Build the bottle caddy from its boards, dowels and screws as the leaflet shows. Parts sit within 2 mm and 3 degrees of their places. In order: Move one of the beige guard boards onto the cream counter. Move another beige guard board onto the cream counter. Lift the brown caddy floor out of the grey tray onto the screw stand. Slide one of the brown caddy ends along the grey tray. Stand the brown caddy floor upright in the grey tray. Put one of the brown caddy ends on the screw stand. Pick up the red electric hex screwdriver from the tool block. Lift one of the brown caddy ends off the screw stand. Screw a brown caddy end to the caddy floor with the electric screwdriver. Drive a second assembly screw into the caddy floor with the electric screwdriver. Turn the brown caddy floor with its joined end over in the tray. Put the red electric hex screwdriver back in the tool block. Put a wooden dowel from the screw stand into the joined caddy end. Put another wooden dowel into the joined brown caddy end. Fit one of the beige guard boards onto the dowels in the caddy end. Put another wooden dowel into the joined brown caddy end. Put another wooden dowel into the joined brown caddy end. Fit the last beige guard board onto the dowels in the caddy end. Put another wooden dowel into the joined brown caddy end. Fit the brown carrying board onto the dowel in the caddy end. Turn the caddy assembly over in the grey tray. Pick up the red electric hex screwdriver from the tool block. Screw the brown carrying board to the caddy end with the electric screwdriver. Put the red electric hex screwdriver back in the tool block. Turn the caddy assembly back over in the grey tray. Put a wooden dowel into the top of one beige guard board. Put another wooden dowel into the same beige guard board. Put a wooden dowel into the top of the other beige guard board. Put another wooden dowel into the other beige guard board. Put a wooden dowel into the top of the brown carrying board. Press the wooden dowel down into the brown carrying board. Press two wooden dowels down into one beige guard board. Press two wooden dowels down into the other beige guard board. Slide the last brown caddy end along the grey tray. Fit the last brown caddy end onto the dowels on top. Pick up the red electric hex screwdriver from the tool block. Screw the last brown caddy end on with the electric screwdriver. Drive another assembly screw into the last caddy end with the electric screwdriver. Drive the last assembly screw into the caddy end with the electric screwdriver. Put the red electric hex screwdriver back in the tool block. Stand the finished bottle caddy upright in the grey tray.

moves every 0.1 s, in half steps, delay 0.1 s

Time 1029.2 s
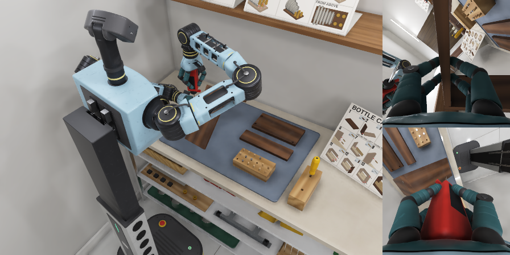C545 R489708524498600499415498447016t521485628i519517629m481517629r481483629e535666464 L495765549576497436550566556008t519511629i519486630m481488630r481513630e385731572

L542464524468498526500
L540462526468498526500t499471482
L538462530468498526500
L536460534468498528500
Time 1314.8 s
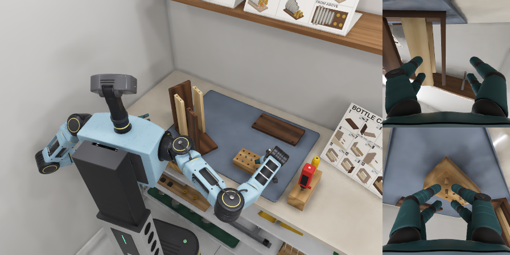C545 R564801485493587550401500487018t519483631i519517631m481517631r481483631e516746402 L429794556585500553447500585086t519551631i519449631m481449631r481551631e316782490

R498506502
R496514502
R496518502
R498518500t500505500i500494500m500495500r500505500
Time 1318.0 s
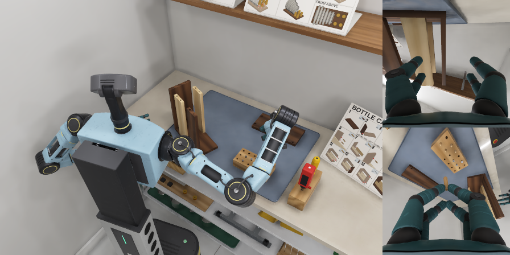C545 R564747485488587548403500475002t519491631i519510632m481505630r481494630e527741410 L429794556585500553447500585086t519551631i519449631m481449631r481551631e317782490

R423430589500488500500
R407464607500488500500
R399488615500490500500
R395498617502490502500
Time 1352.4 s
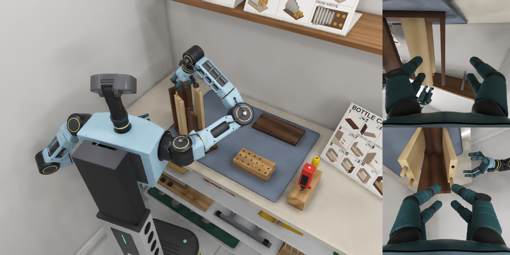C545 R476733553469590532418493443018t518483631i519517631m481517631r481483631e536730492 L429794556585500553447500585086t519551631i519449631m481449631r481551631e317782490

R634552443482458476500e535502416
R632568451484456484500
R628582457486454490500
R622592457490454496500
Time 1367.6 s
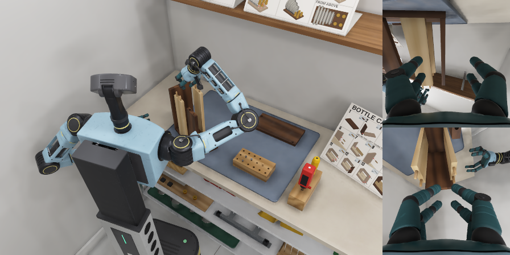C545 R482728550468585542413491452018t518483631i519517631m481517631r481483631e540731485 L429794556585500553447500585086t519551631i519449631m481449631r481551631e317782489

R670574481498518482500e531502366
R688584459498520484500e521508348
R700594433498520486500e507514336
R699604407498522490500e489520330
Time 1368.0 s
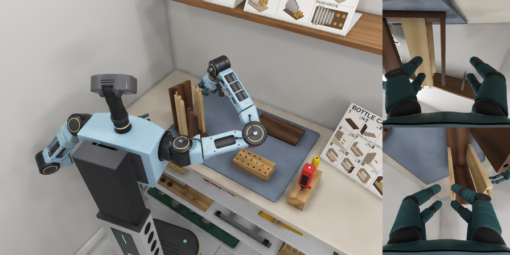C545 R510740548480588544408499460018t518483631i519517631m481517631r481483631e545732464 L429794556585500553447500585086t519551631i519449631m481449631r481551631e317782489

R689612383498522492500e471522328
R669616363498522496500e453530336 Le500502498
R643618351498522498500e437534350
R613616349502520502500e427542365
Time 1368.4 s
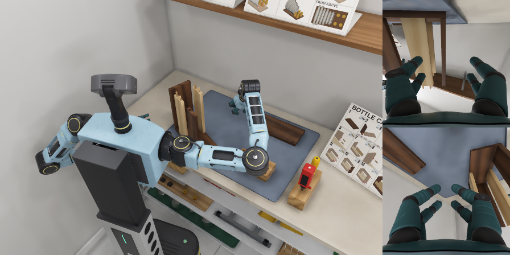C545 R543759531489589545404503472018t518483631i519517631m481517631r481483631e542735434 L429794556585500553447500585086t519551631i519449631m481449631r481551631e317782490

R583610355502518502500e425540387
R555598372504514504500e427538409
R533584392504512504500e433532428
R517566418502510502500e446528448
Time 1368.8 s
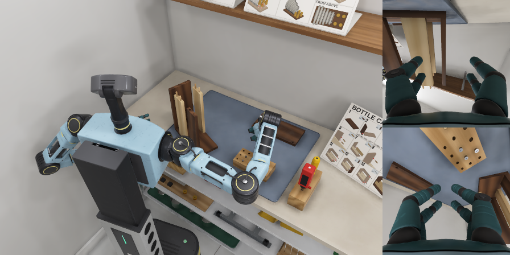C545 R560778506493587548402501482018t518483631i519517631m481517631r481483631e530742413 L429794556585500553447500585086t519551631i519449631m481449631r481551631e317782489

R508544446500508502500e464516468
R502522472500504500500
hold
hold
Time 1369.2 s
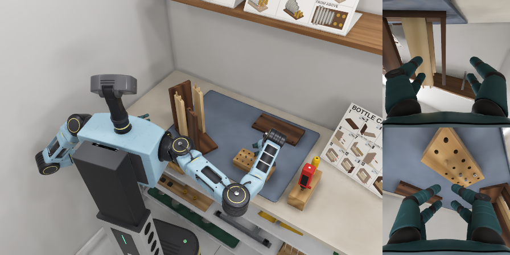C545 R563787495493586550401500487018t518483631i519517631m481517631r481483631e522746406 L429794556585500553447500585086t519551631i519449631m481449631r481551631e317782490

hold
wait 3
R496498502
hold
hold
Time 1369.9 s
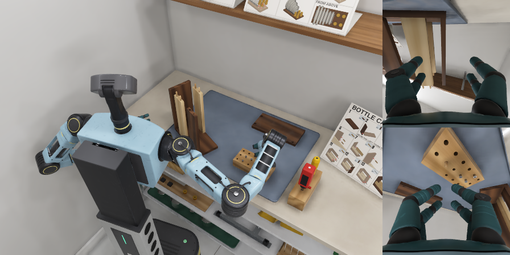C545 R563788495494587550401500487018t518483631i519517631m481517631r481483631e522746406 L429794556585500553447500585086t519551631i519449631m481449631r481551631e317782490

hold
R498522502
R498544502
R498560500
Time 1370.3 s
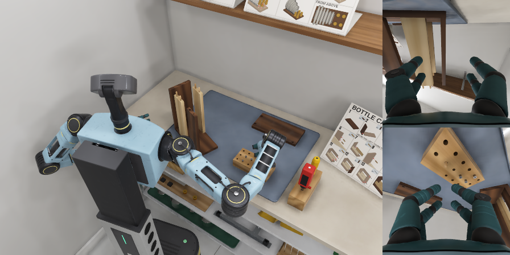C545 R563790495494587550401500487018t518483631i519517631m481517631r481483631e522746406 L429794556585500553447500585086t519551631i519449631m481449631r481551631e317782490

R498560500
R498550500500500500500e502504502
R498538500e500506500
R498522498
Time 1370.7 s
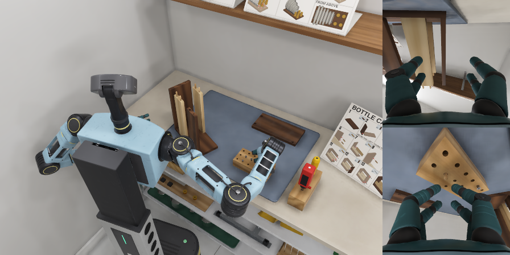C545 R563799495493587550401500487018t518483631i519517631m481517631r481483631e522746406 L429794556585500553447500585086t519551631i519449631m481449631r481551631e317782489

hold
hold
hold
R500506502
R500514502
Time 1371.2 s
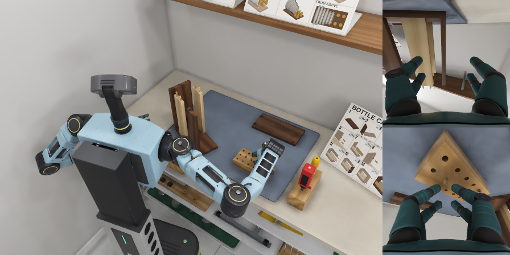C545 R563802495493587550401500487018t518483631i519517631m481517631r481483631e522746406 L429794556585500553447500585086t519551631i519449631m481449631r481551631e317782489

R500518502
R498518500t500504500i500495500m500496500r500504500
R498512500
Rt500504500i500495500
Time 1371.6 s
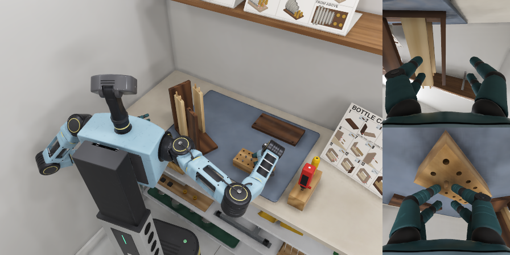C545 R563804495493587550401500487017t518483631i519516631m481516631r481484631e523746406 L429794556585500553447500585086t519551631i519449631m481449631r481551631e317782489

Rt500504500i500495500m500496500r500504500
Rt500504500i500494499m500496500r500504500
Rt500504500i500494499m500496500r500504500
Rt500504500m500496500r500504500
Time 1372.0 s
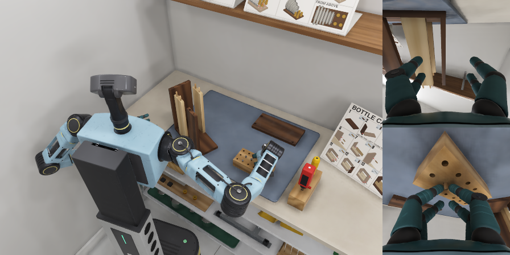C545 R563805495493587550401500487007t518489631i519512631m481512631r481489631e523746406 L429794556585500553447500585086t519551631i519449631m481449631r481551631e317782489

Rt500499500i500499500m500496500r500504500
Rm500496501r500504501
Rm500496501r500504501
Rt500504499i500496499m500498499r500503499
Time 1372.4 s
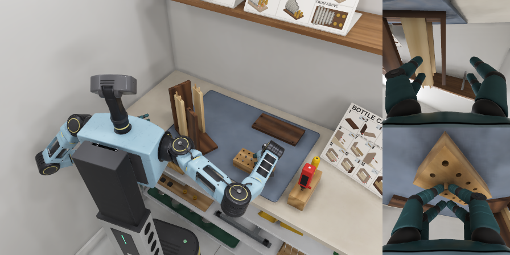C545 R563805495493587550401500487006t518489631i519511631m481508631r481493631e523746406 L429794556585500553447500585086t519551631i519449631m481449631r481551631e317782489

Rt500508497i500490496m500493495r500507495
Rt500510496i500486494m500488493r500512493
Rm500489494r500511494
hold
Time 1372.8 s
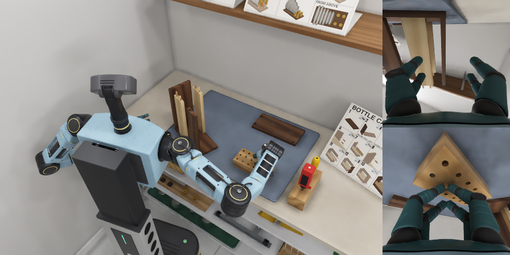C545 R563805495493587550401500487003t518491630i519510631m481506630r481494630e523746406 L429794556585500553447500585086t519551631i519449631m481449631r481551631e317782489

hold
R500500500
R500490500
R500480500
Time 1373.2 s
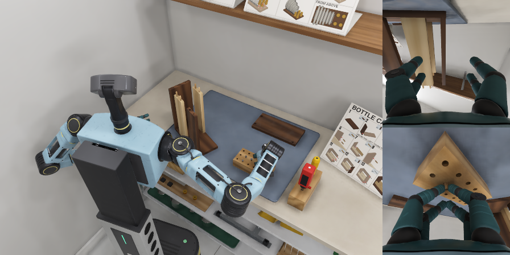C545 R563805495493587550401500487003t518491630i519510631m481506630r481495630e523746406 L429794556585500553447500585086t519551631i519449631m481449631r481551631e317782489

R500470500t500505499i500490496m500494497r500506497
R498462500t500503499i500493497m500497498r500503498
R498448500e500502502
R498432502500496500500e500502500
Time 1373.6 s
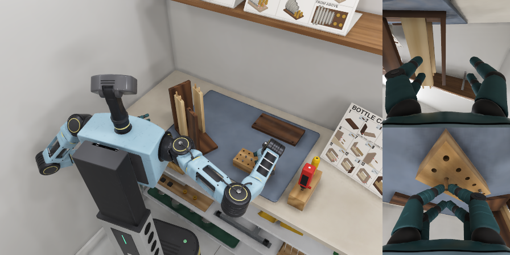C545 R563801495493587550401500487003t518491631i519510631m481507630r481494630e522746406 L429794556585500553447500585086t519551631i519449631m481449631r481551631e317782489

R498412502500494500500m500496498r500504498e506500506
R498396502500492500500t501505498i500491497m500494498r500506498e510496508
R498378502500490500500t501506498i500490496m500493497r500507497e518494516
R498364500498488500500t500507497i500489495m500492496r500508496e528490526
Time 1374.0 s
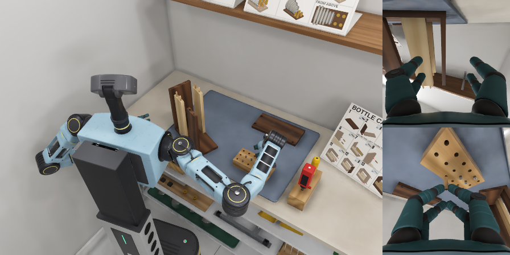C545 R563787495492587549401500484003t518490631i519510631m481507630r481494630e523746406 L429794556585500553447500585086t519551631i519449631m481449631r481551631e317782489

R498352502498488500500t500508497i500488495m500491496r500509496e536486534
R498346502500488502500i500487494m500489495r500510495e542478542
R496344504500488502500e546476550
R488348506500488502500e548474558
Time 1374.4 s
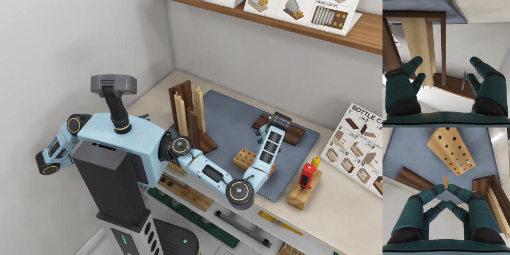C545 R563763495489587548402500478003t519491631i519510631m481506630r481494630e528743411 L429794556585500553447500585086t519551631i519449631m481449631r481551631e317782489

R460366518500486500500e546474560
R428390535500484500500
R394430551500484500500
R372464561500486500500
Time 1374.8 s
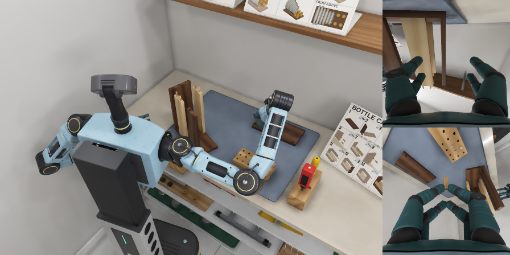C545 R558740498486587547404500471003t519491631i519510631m481506630r481494630e535739421 L429794556585500553447500585086t519551631i519449631m481449631r481551631e317782489

R360488565500488502500
R356496567500488502500
R356500567502486504500
R356500567502486504500
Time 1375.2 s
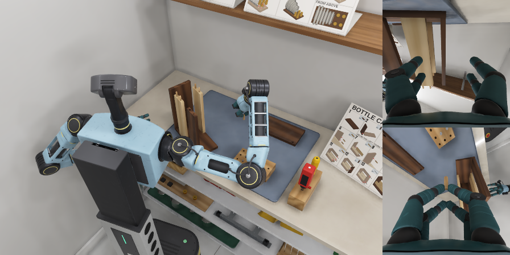C545 R536735508483587545407500464003t519491631i519510631m481506630r481494630e538737426 L429794556585500553447500585086t519551631i519449631m481449631r481551631e317782489

R356500567502486504500
R356500565502488502500
R358500565502488502500e523466594
R360500563502488502500e517458602
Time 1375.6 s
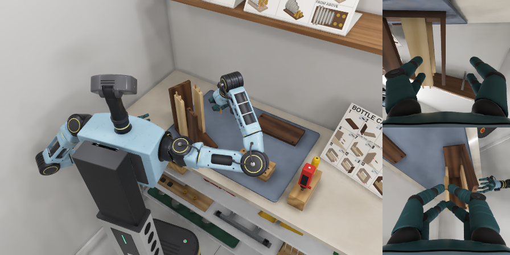C545 R512735520479587544409500458003t519491631i519510631m481506630r481494630e543733437 L429794556585500553447500585086t519551631i519449631m481449631r481551631e317782489

R372500557500488502500
R386502551500490502500
R406508541502492504500
R428518531502494504500
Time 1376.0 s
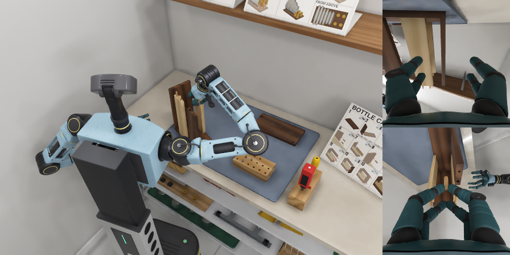C545 R490735530477587543412500452003t519491631i519510631m481506630r481494630e545726455 L429794556585500553447500585086t519551631i519449631m481449631r481551631e317782489

R454526516
R476528506
R492520500i501487494
Rt500505498i501491496m500494497r500506497
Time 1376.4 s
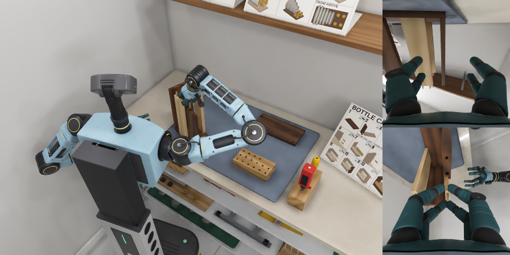C545 R481739534474587543413499450003t519491631i519510631m481506630r481494630e544724462 L429794556585500553447500585086t519551631i519449631m481449631r481551631e317782489

Rt500503499i501494498m500497499r500503499
Ri501494498
Ri501494498
Ri502493497
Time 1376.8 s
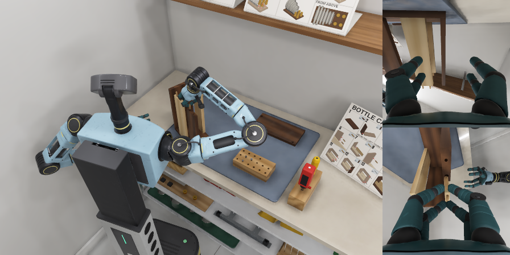C545 R481740534474587543414499450004t519490631i519510631m481507630r481494630e545725462 L429794556585500553447500585086t519551631i519449631m481449631r481551631e317782489

Ri502493497
Ri502493497
Ri502493497
Ri502494497
Ri502494497
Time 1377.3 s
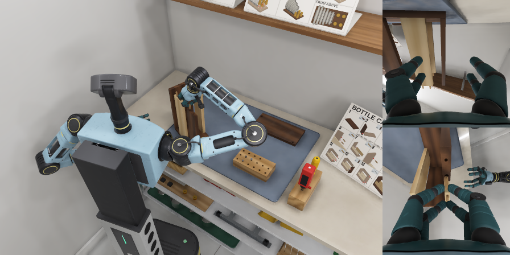C545 R481740534474587543414499450003t519490631i519510631m481507630r481494630e545725462 L429794556585500553447500585086t519551631i519449631m481449631r481551631e317782489

Ri502494497
Ri502494498
Ri502494498
Ri502494498
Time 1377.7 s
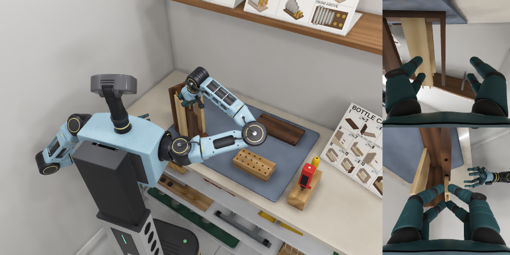C545 R481740534474587543414499450004t519490631i519510631m481507630r481494630e545725462 L429794556585500553447500585086t519551631i519449631m481449631r481551631e317782489

R498502496502500496500i502493498
R496506494502500492500i502493497
R496508494504500492500i502493497
R496512496i502494497
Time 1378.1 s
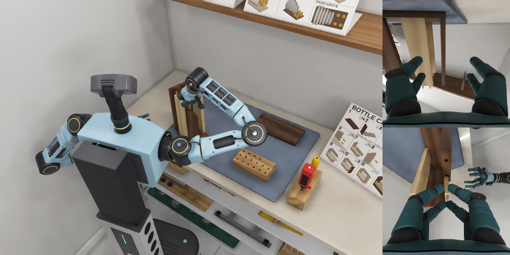C545 R481741534476587543414501450004t519490631i519510631m481507630r481494630e545725462 L429794556585500553447500585086t519551631i519449631m481449631r481551631e317782489

R498510496i502494498
Ri502494498
Rt500505498i502493497m500496498r500505498
Ri502492497m500494498r500506498
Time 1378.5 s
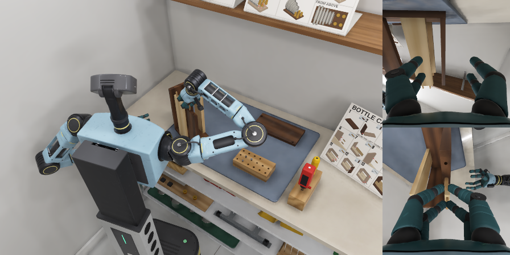C545 R481742533477587545414503450004t519490631i519510631m481507630r481494630e545725461 L429794556585500553447500585086t519551631i519449631m481449631r481551631e317782489

R498502498t500506497i502491496m500493497r500507497
Rt500507497i502489495m500492496r500508496
R500500498t500508497i503488495m500491496r500509496
Ri503489495
Ri503489495r500509496
Ri503489495
Ri503488495
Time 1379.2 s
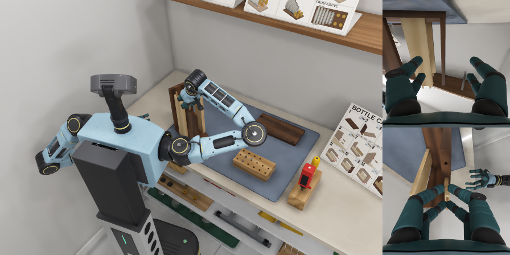C545 R481742533477587544414503450003t518490631i519510631m481507630r481494630e545725461 L429794556585500553447500585086t519551631i519449631m481449631r481551631e317782489

Ri503488495
Ri503488495
hold
Rt500507497i500489495m500492496r500508496
Rt500503499i500495498m500497498r500503498
Rt500499500i500501500m500502500r500498500
Rt500498500i500502500m500504500r500496500
Rt500496500i500504500m500506500r500494500
Rt500496500i500504500
hold
R498498498m500503501r500496501
